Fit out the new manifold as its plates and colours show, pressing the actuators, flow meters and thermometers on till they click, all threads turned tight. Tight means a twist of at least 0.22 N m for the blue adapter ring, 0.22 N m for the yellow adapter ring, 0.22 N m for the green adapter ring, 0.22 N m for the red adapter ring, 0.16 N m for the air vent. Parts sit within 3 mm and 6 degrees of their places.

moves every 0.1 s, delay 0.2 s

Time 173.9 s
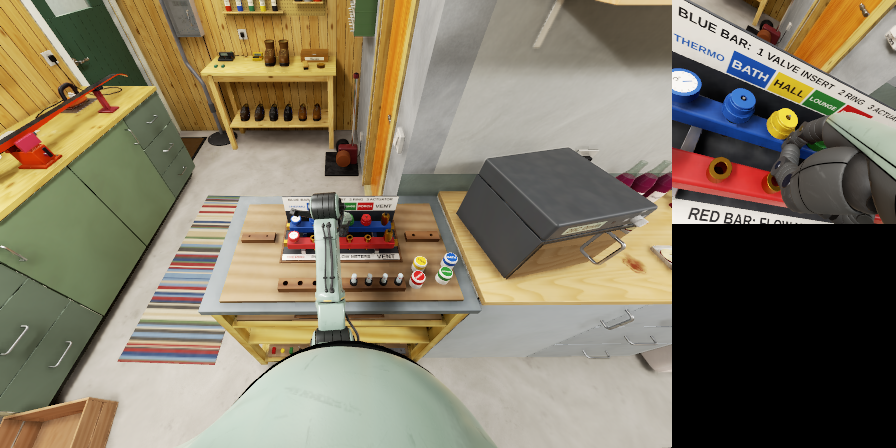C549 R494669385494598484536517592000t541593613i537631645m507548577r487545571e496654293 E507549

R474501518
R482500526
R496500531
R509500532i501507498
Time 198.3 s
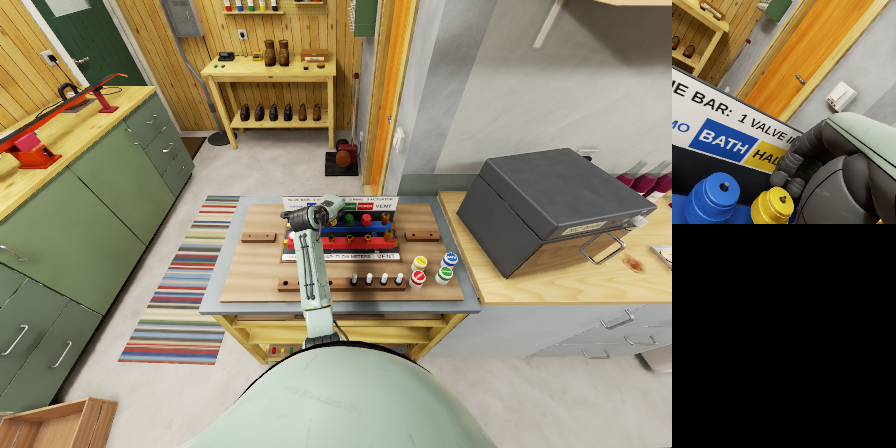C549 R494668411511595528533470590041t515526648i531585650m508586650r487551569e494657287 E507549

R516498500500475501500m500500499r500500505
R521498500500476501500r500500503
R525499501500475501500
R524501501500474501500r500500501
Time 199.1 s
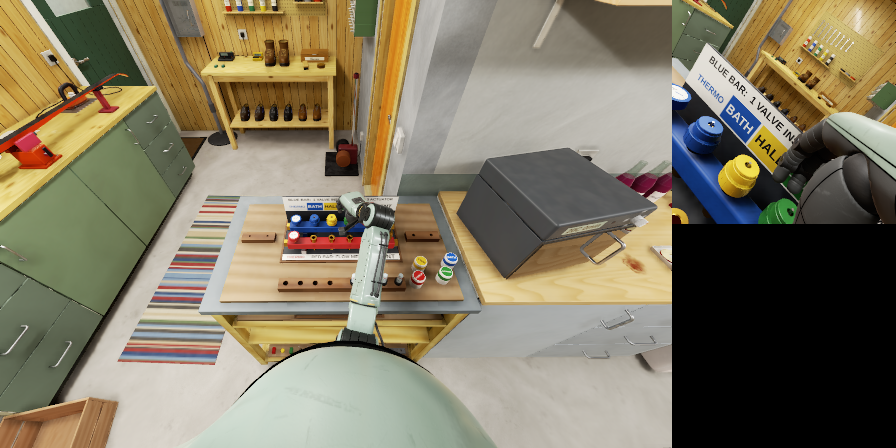C549 R509668411488595528460470586046t519524648i531589650m508589649r487548579e512652295 E507549

R503503500500489500500
R500500500
hold
hold
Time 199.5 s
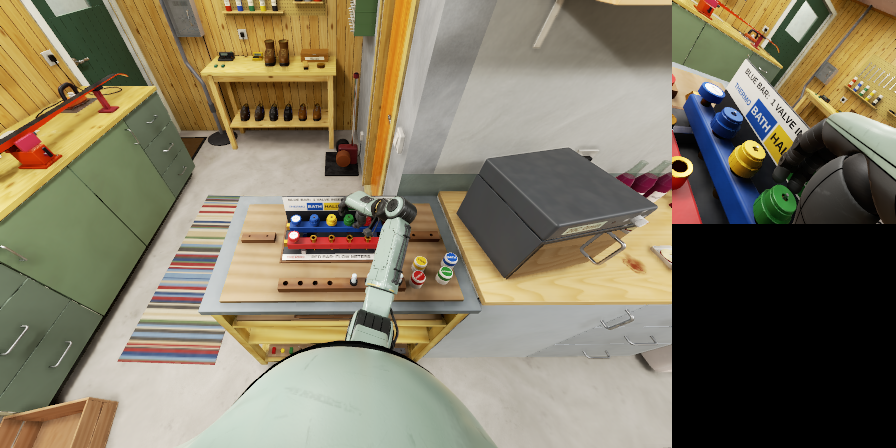C549 R511670411481595525440469573046t519524648i531589650m508589649r487548579e517649300 E507549

R500500500500502500500t501502500i500498500m500499500
R500500500500504500500t501505500i500494500m500495500
R499500500499504500500t500508500i500491500m500492500
Rt500510500i500490500m500490500
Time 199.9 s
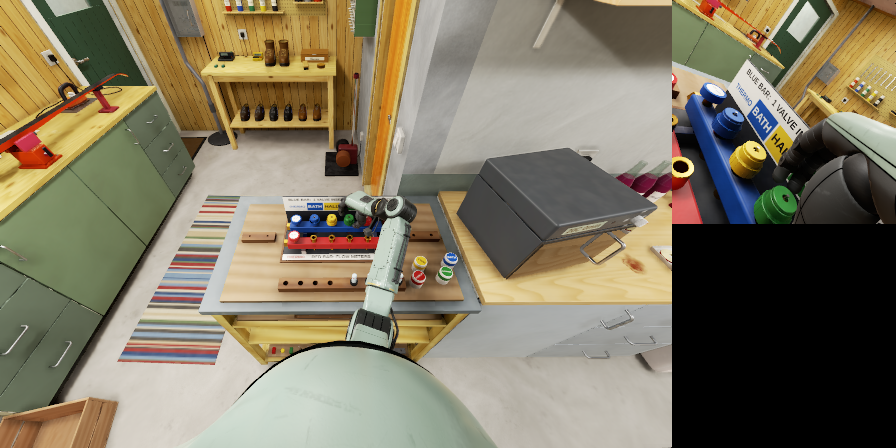C549 R511670411481595525441469575044t519525648i531588650m508588649r487548579e516649299 E507549

R500500500500502500500t500498500i500495500m500496500
R500500500t501500500i500499500m500501500
R499501500500501500500t501512497i499495498m500496498r500500499
R500501500500502500500t502523494i498490497m499491497r500500496
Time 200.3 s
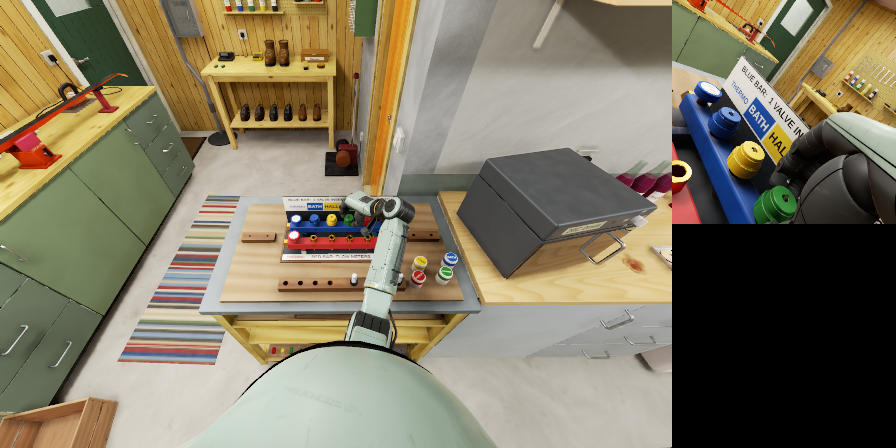C549 R511670411482595525444469577034t519528649i531580650m508581650r487548579e516650299 E507549

R500500499500505500500t503526493i498488497m499489496
R499500500500508500500m499489496r500500496
R499499500500511500500i498487496r500500497
R499500500501515500500t504526493i498487496m500488496r500500497
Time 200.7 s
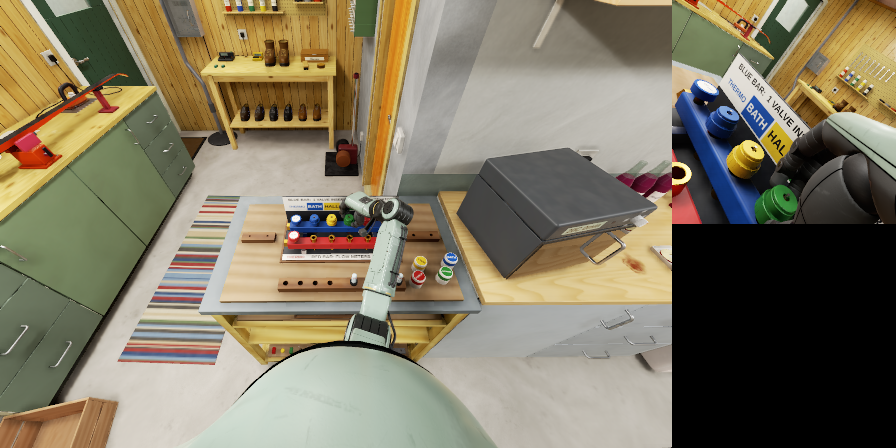C549 R511670411484595526449470580030t518531648i531579650m508580649r487548576e514651297 E507549

R499500500501516500500t506528492i498486496m500487496r500501497
R499500500500516500500r500501497
R499500500500517500500m499487495r500501497
R499500500501517500500r500501497
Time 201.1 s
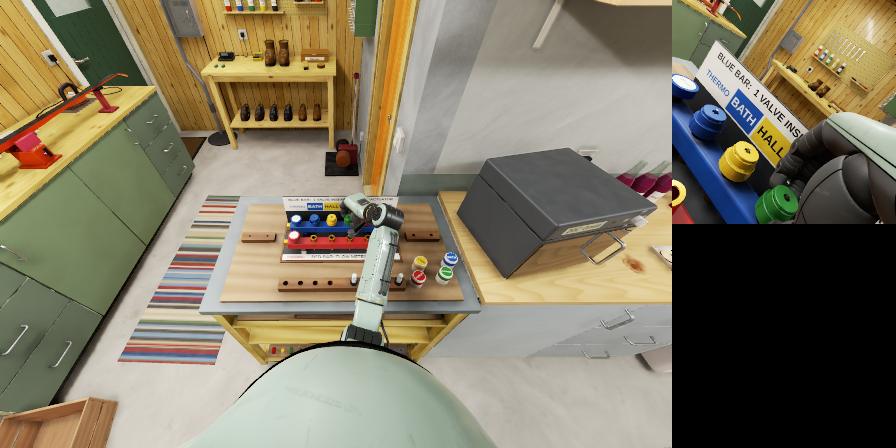C549 R511670411490595528467470589028t516531648i531578650m508580650r487549572e510655291 E507549

R499500500501517500500
R499500500501517500500t509528492r500501498
R499500500500516500500
R499500500500516500500
